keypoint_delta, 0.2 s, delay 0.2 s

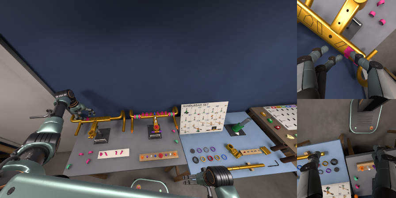R 285 749 42, -2 100 -1, -100 -2 5, 126, tips 0 -75 146, 12 74 147, -12 74 147. L -485 669 425, 14 99 -4, -76 8 -65, 35, tips 0 17 145, 12 -52 147, -12 -17 147. Base. Head 6 47. Camera 1693, 0 73 68, 100 0 0

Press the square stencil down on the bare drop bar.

R500500500i500500500m500500500 L509501504497500497503499503t500500500i500500500m500500500 B500500500
